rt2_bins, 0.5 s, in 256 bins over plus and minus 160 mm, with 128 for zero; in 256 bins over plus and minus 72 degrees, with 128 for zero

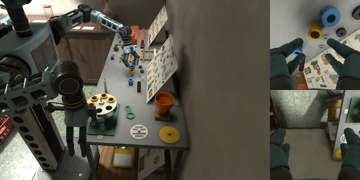R 404 -400 1148, 0 0 -100, 0 100 0, 112, tips 19 -66 131, 19 66 131, -19 66 131, -19 -66 131. L 500 343 953, 20 -28 -94, 80 60 -1, 46, tips 18 31 131, 19 -31 131, -19 -30 131, -19 31 131. Base. Camera 588 -749 1631, -5 77 -64, 100 6 0

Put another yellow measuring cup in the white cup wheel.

0 128 128 128 128 128 128 0 128 128 128 128 128 128 128 128 128 128 128 128 132 122 110 129 128 128 150 128 128 128 128 128 128 128 128 128 128 128 128 128 128 128
